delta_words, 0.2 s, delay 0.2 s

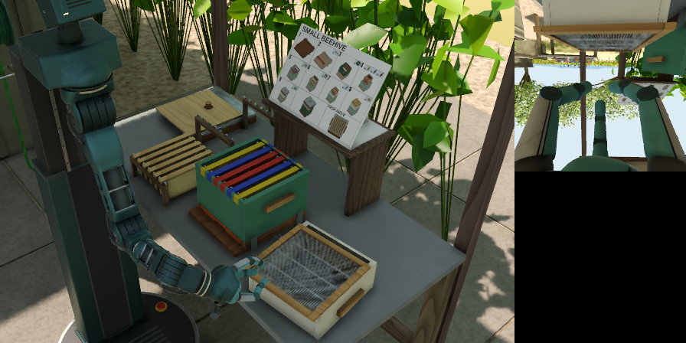R 13 1136 1056, 75 28 60, -45 -45 77, 30, tips 0 -23 152, 20 12 152, -20 11 153. Base. Camera 1360, 1 61 80, 100 -1 0

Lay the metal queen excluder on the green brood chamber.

R down 20 open 1t500500500i500500500m500500500 B500500500
